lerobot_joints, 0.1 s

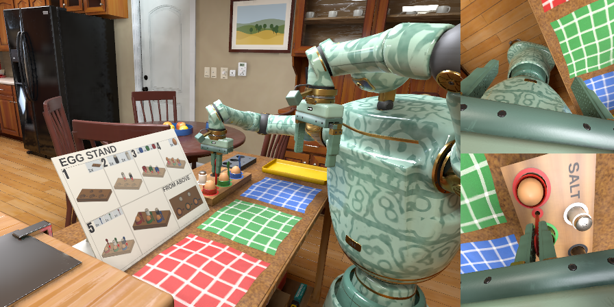R joints 52 78 -26 116 135 -132 41, 434 -421 887, 0 0 -100, 63 -77 0, 7. L joints 148 16 -92 112 164 -103 125, 348 13 1063, 0 0 -100, 0 -100 0, 110. Torso joints 193. Base. Camera 788 571 1252, -37 -89 -28, -93 37 4
{"right_j1.pos": 52.4, "right_j2.pos": 78.3, "right_j3.pos": -26.0, "right_j4.pos": 116.3, "right_j5.pos": 135.0, "right_j6.pos": -131.9, "right_j7.pos": 41.1, "right_grip.pos": 6, "left_j1.pos": 148.0, "left_j2.pos": 16.5, "left_j3.pos": -91.7, "left_j4.pos": 112.1, "left_j5.pos": 163.9, "left_j6.pos": -102.6, "left_j7.pos": 125.1, "left_grip.pos": 100, "t1.pos": 193.1, "forward.pos": 0.0, "left.pos": 0.0, "turn_left.pos": 0.0}

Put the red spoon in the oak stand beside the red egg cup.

{"right_j1.pos": 50.7, "right_j2.pos": 78.5, "right_j3.pos": -25.3, "right_j4.pos": 116.5, "right_j5.pos": 133.3, "right_j6.pos": -130.0, "right_j7.pos": 39.8, "right_grip.pos": 6, "left_j1.pos": 148.0, "left_j2.pos": 16.5, "left_j3.pos": -91.7, "left_j4.pos": 112.1, "left_j5.pos": 163.9, "left_j6.pos": -102.6, "left_j7.pos": 125.1, "left_grip.pos": 100, "t1.pos": 193.1, "forward.pos": 0.0, "left.pos": 0.0, "turn_left.pos": 0.0}
